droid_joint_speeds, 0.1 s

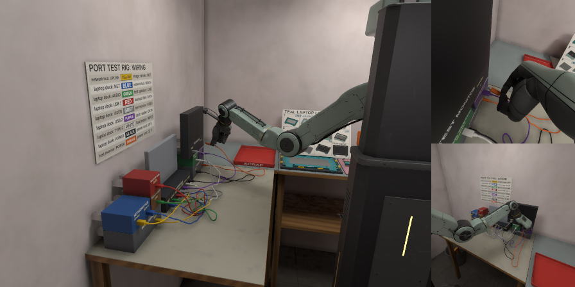R joints -62 43 70 -22 -82 70, 487 658 140, -6 37 -93, 100 -5 -8, 0, tips 22 46 129, 25 63 131, 8 55 76, -13 52 68. Torso joints 614. Base. Camera -871 313 545, 94 23 -27, 24 -97 1

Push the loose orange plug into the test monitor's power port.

[0.00, 0.08, -0.17, -0.01, 0.07, 0.03, 1.00, 0.000, 0.000, 0.000, 0.000, 0.000, 0.000, 0.000, 0.000, 0.000, 0.000, 0.000, 0.000, 0.000, 0.000, 0.000, 0.00]
